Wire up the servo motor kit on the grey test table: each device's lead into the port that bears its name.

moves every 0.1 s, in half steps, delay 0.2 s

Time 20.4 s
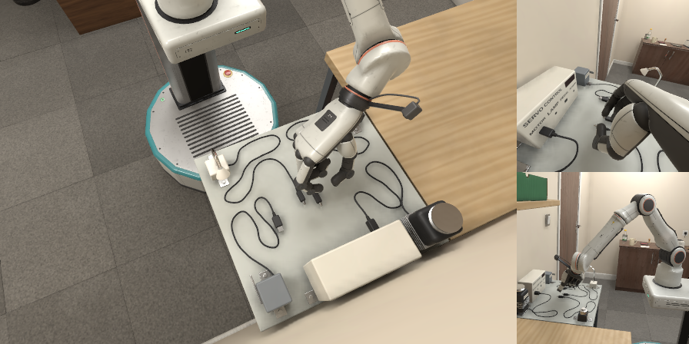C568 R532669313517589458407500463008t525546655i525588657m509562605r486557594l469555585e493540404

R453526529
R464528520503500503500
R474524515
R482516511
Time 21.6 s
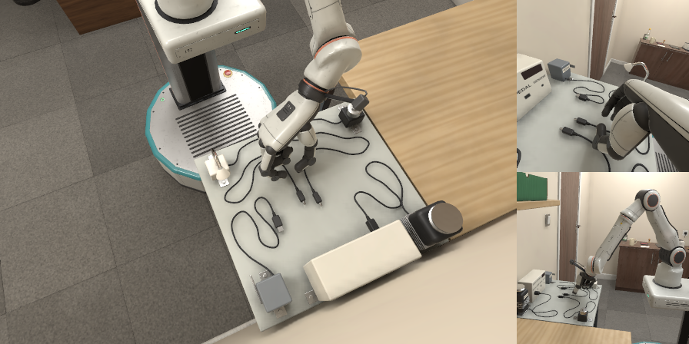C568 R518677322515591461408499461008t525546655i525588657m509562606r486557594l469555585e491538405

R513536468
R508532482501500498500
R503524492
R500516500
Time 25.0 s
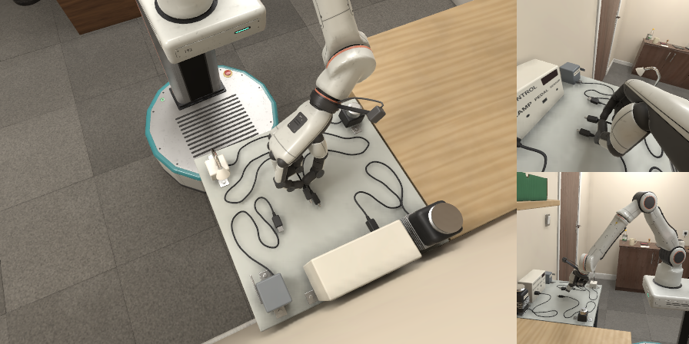C568 R526673311516591461408500461000t525555654i526575657m509562595r486559584l469558576e493542402

R561492457t500505498i501495498m500501497r500501497l501501498
R554496459496500499500i501494497r500501497l501501498
R539504465497500497500t500506497m500500498l500501498
R525514468t500507497i501493496
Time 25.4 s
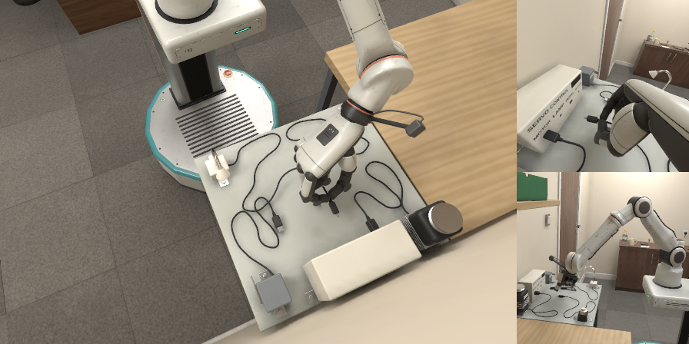C568 R538672303516590460408499462000t525555654i527575657m509564592r486560582l469559574e498547398

R513516475t500508496
R506514483t501509496i502492496
R503506492m500500499r500501499
Rt501507497i501494497
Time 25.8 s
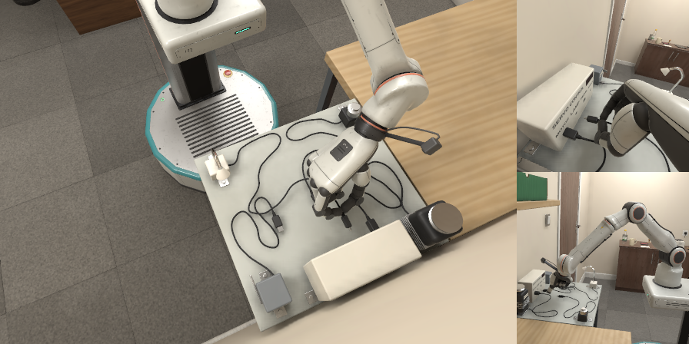C568 R544675296516590459408500462000t524555655i527575657m509563591r486560581l469559573e503555393

R497500501498500499500t500504498i500496498
hold
hold
hold
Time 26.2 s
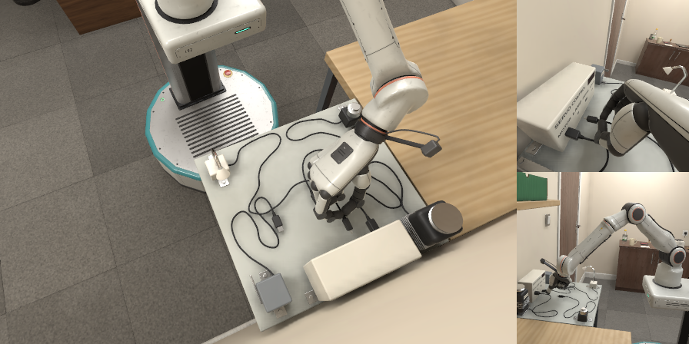C568 R544676295517589458408499462000t525555655i527575657m509563590r486561580l469559573e503555393

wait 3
R498498499494500498500
R499498497489500494500
R499498497487502494500
R499496497487502494500
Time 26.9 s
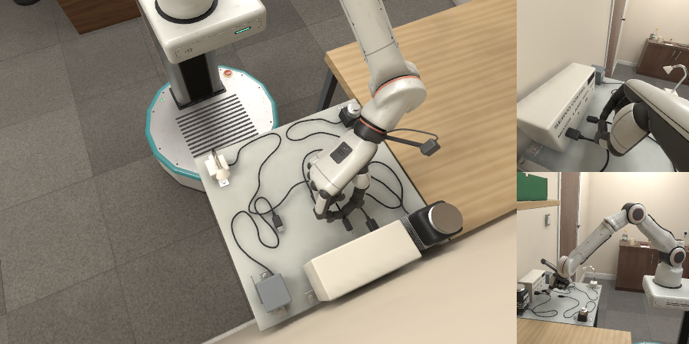C568 R545676295518587455408500462000t525555655i527575657m509563590r486561580l469559573e503555394

R498498499487500494500
R496498499485500493500
R497498497485502495500
R499498497487502496500
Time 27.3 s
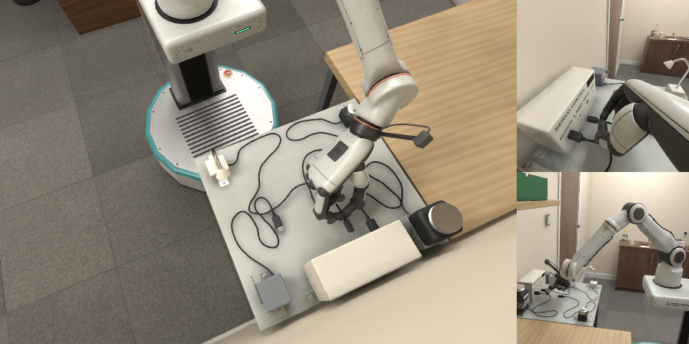C568 R545675294521582448407500462000t525555655i527575657m509563590r486561580l469559573e503555394

hold
hold
hold
hold
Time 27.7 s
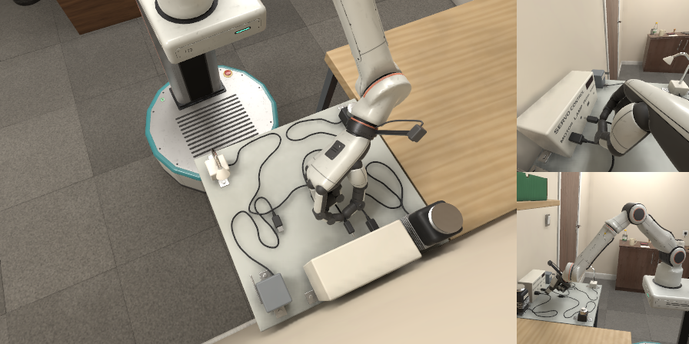C568 R545675293523578442407500463000t525555655i527575657m509563590r486561580l469559573e504555395

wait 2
R501498498
R502498494501502498500
R503498492
R502498494
R502498494
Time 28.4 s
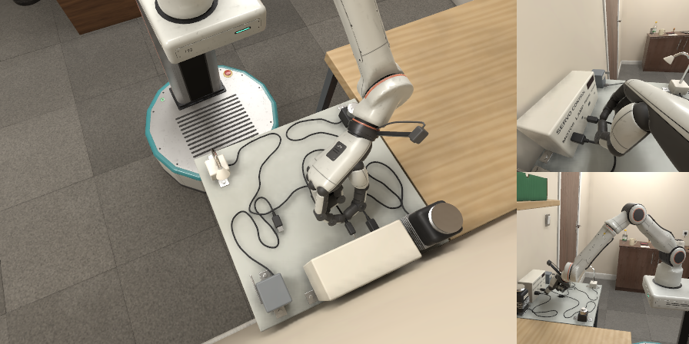C568 R546675292523578442407500464000t525555655i527575657m509563590r486561580l469559573e504556394

R500498494
R500496494
R503496492t501505498i501495498
R503496492t501506497i501494497
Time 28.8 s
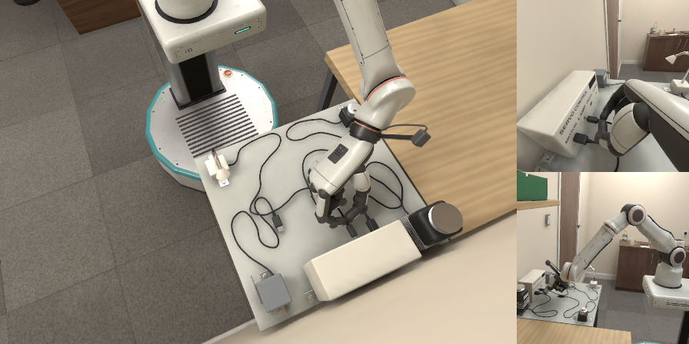C568 R546675291523578442407500464000t524555655i527575657m509563590r486561580l469559573e505557394

R503494491t501507497i501493496
R504492489t502508497i501492496m500501499
R504494489t503509496i502491495
R506496487i502490495
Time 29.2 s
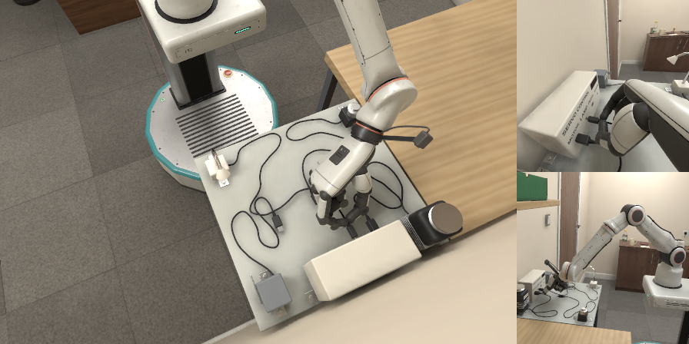C568 R547675290523578442407500464000t523555655i526575657m509564590r486561580l469559573e505557393

R507496485
R508494484r500500499l500500499
R505496485
R507494485
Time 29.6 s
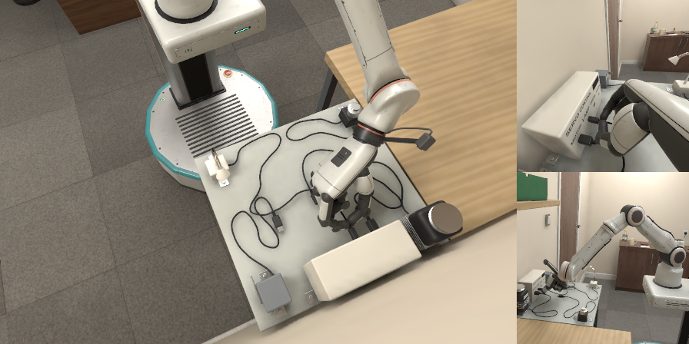C568 R547675289523578442407500464000t523555654i526575657m509564589r486561580l469559573e505558393

hold
hold
R501496496t503508496i502492495m500499501r499500501l501500501
R496498505t502501498i500500497m500498507r500499502l501500504
R496500507t501494500i499509499m499498512r500498508l501497509
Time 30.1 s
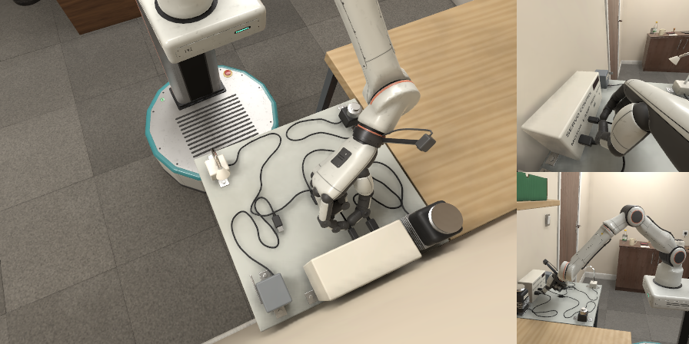C568 R547675289523578442407500464000t523555654i526575657m509564589r486561579l468559572e505558392

R493498508t501491501i499511500m499499513r500497512l501497510
R494498506t500490501i498510501
Rt500492501i499505500m500499504r500499506l501499504
Rt500494500m500500502
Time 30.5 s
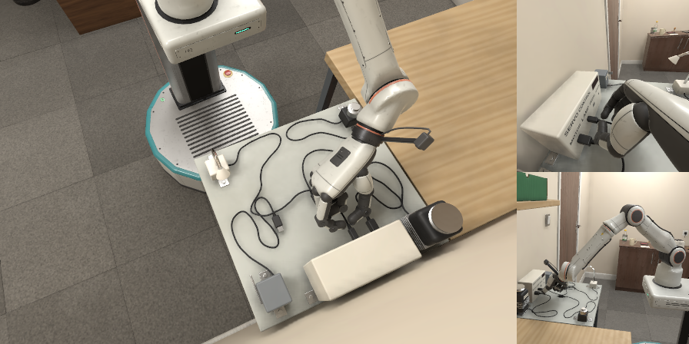C568 R547675290523578442407500464003t525550654i526585657m509562602r486558590l469556582e505557393

hold
hold
R493480508t499500500i500499500
R485464518t499501501
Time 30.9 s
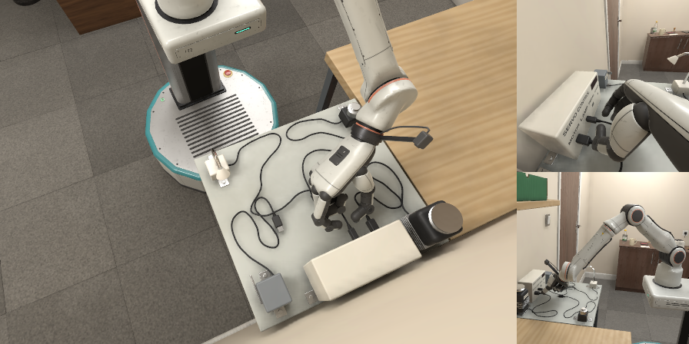C568 R547675290523578442407500464011t525543654i525588656m509562605r486557593l470555584e505557393

R465464524504500501500t500503500
R441476525509500503500t500503500
R418486525513500504500
R407494526513500506500
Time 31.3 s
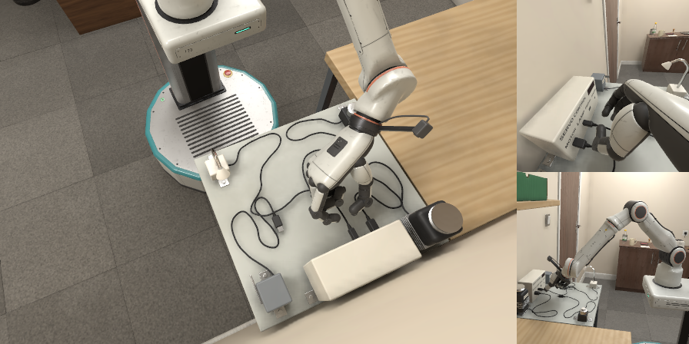C568 R542669294522579443407500464009t524544655i525587657m509562605r486557593l470555584e499549397

R406498528515502507500
R408498529515502507500
R416506525513502506500
R426514520511502506500
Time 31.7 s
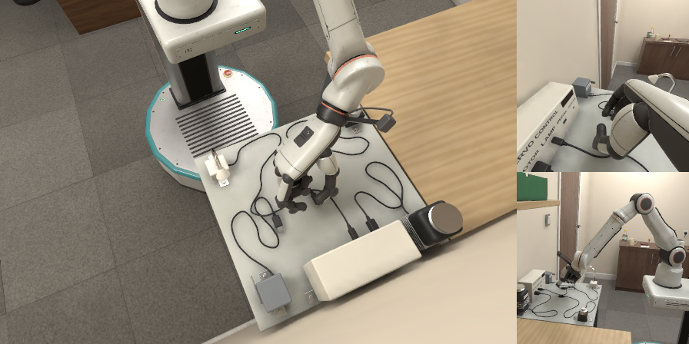C568 R522668300519585452407501464008t524546655i525587657m509562605r486557593l470555584e489540400

R444524515511502506500
R458530513509502505500
R470532509507502504500
R477526507
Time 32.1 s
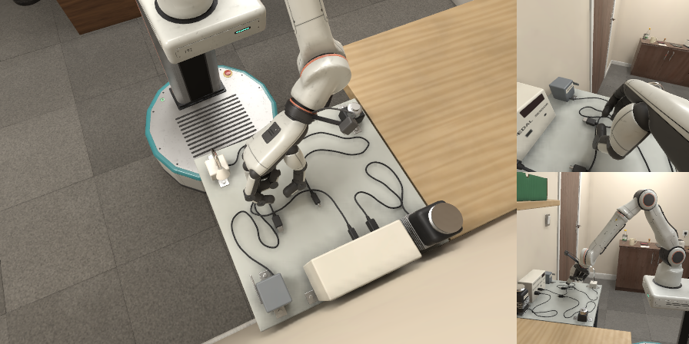C568 R508672305516590459406500465008t524546655i525587657m509562605r486557593l470555584e485538399

R488512504502500501500
R495502503
hold
hold
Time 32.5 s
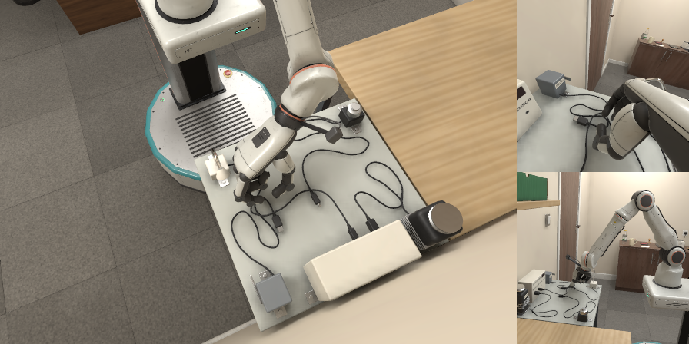C568 R504677306515591461406500465008t524546655i525587657m509562605r486557593l470555584e485539397

hold
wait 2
R509506478497500509500t500498500i499503500
R520514454494502517500
R521518448494502517500t500498500i500502500
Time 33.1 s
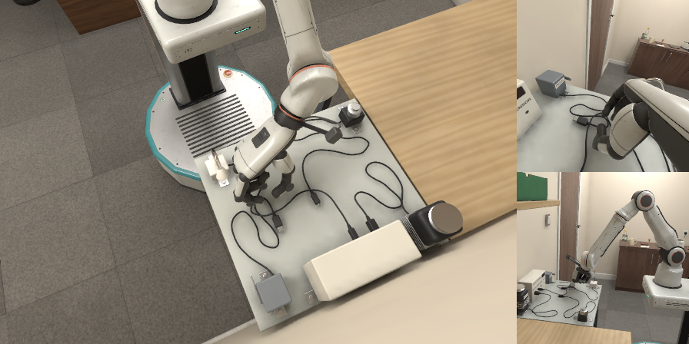C568 R504678304512591460406497465008t524545655i525588657m509562605r486557593l470555584e486541396

R516518457496500511500
R509518472496500505500
R503522484
R500520494
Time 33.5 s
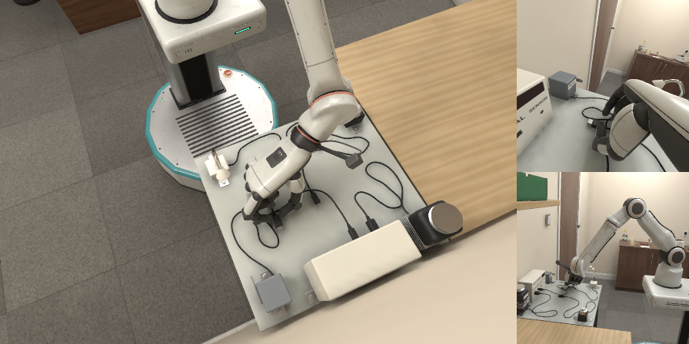C568 R508682295503591459407488466011t524544655i525590657m509562605r486557593l470555584e492549390

R498514499
R497506509
R492502518
R491502522
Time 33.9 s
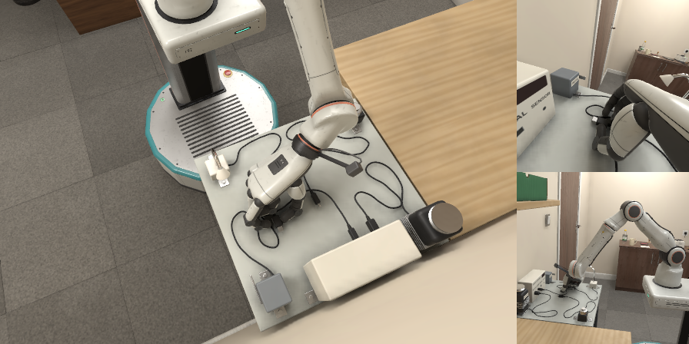C568 R508685294503590457407487466011t525544654i525590657m509562605r486557593l470555584e494553387

R491502522t499499501
R491500522t499498501
R489500522
R493502515504500495500t498498501
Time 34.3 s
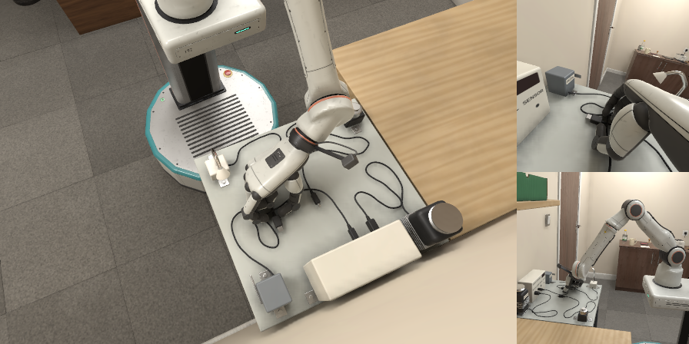C568 R506685298503590457407487466011t525544654i525590657m509562605r486557593l470555584e494551389

R496504507506500489500
R496504501505500485500
R496504501505500485500t498498501
R497504503t498498501
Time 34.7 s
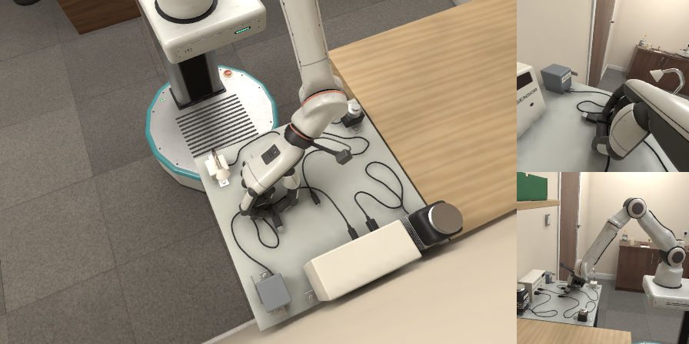C568 R506686300510591460406495466011t525544654i525590656m509562605r486557593l470555584e491548390

hold
Rt500499500
Ri499501501
Rt501500500
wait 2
Rt500501500
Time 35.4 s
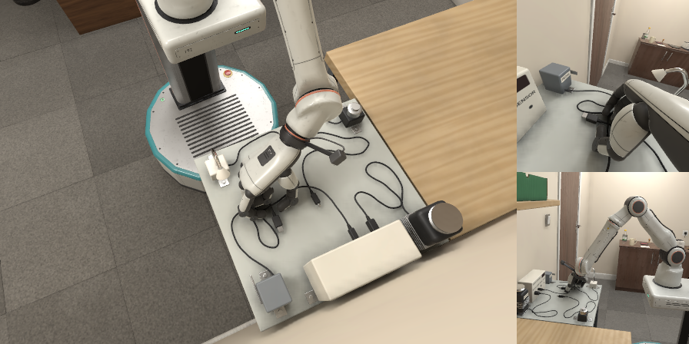C568 R506686300513591461406498466012t524542655i525590656m509562605r486557593l470555584e490547390

Ri499500502
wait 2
Rt500503500i500498501
Rt500505500i500495500
hold
Rt500503500i500500499
Rt500502500i500501500
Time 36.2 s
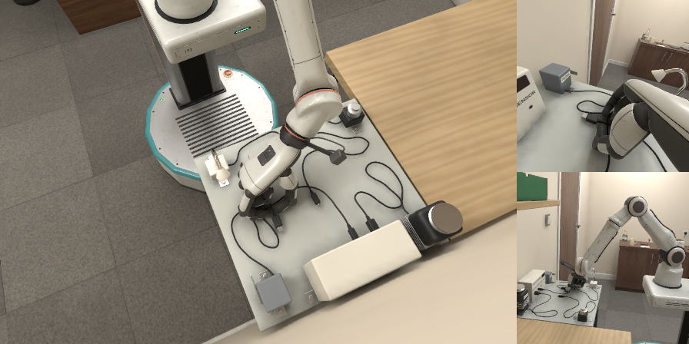C568 R506686300512591461406498466007t524547655i525588657m509562605r486557593l470555584e490547390

Rt500502500
Rt500503500
Rt500503500
Rt500504500
hold
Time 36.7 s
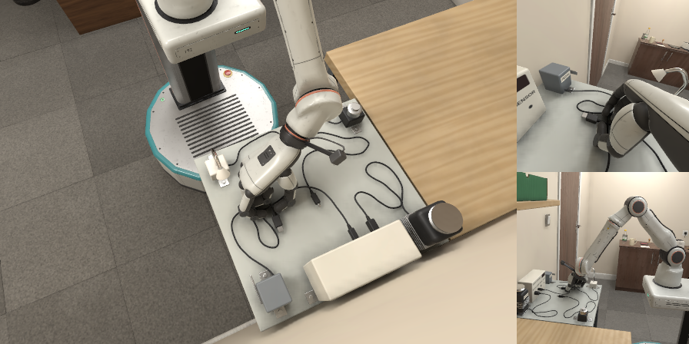C568 R506686300512591461406498466004t525550655i525589656m509562605r486557593l470555584e490547390

Rt500503500
Rt500503500
hold
Rt499503499
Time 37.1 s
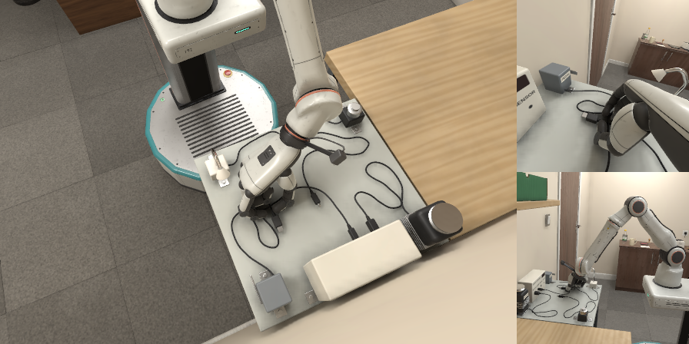C568 R506686300512591461406498466000t525554655i525589656m509562605r486557593l470555584e490547390

Rt499503499
hold
Rt500502500
Rt500502500
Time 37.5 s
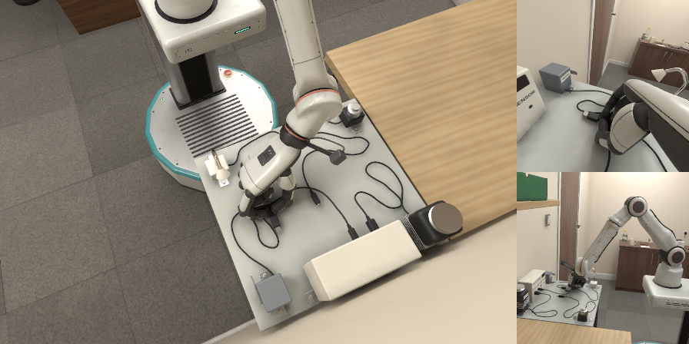C568 R506686300512591461406498466000t524557655i525589656m509562605r486557593l470555584e490547390

Rt500503500
hold
Rt500503500
Rt500503500
Rt500503500
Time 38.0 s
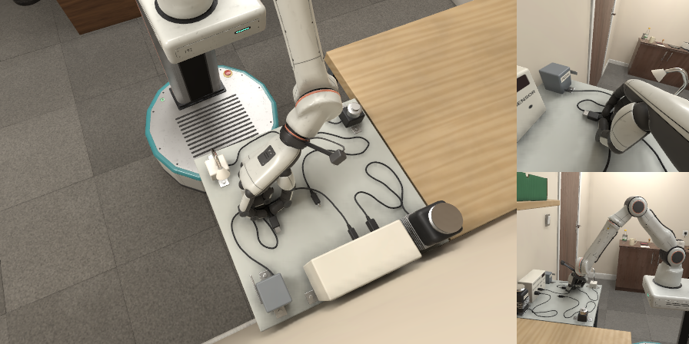C568 R506686300512591461406498466000t524560655i525589656m509562605r486557593l470555584e490547390

Rt501500499i500499500
Rt501503497i500495498m500500497r500500497l500501498
Rt501506495i501491497m500500495r500500496l501501496
Rt501507496r500500496
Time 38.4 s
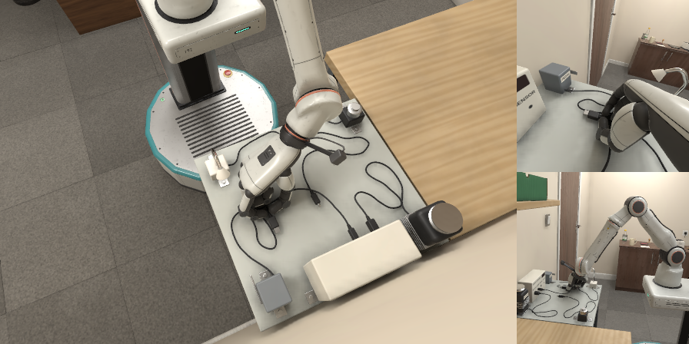C568 R506686300512591461406498466000t525562654i525589656m509562605r486557593l470555584e490547390

R499502502501500498500t501504498i501495499m500500495r500500496l501501496
Rt500501500i500499500m500500496r500500496l501501497
Rt500500501i500500501m500500496r500501496l500501497
Rr500502498
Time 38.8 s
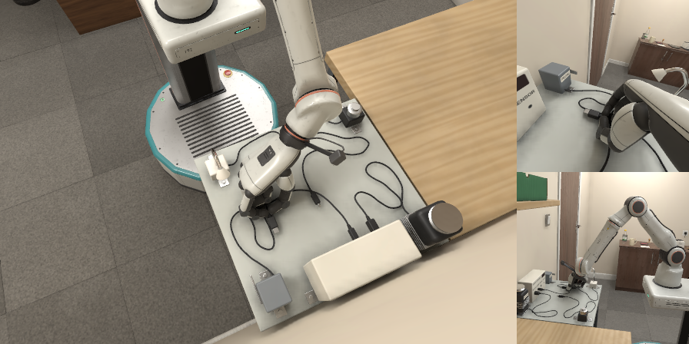C568 R506686300513591461406498466000t525564653i526585654m509562599r486557588l470557579e490547390

Rt500501500
Ri500499500m500500501r499501501l500499501
hold
hold
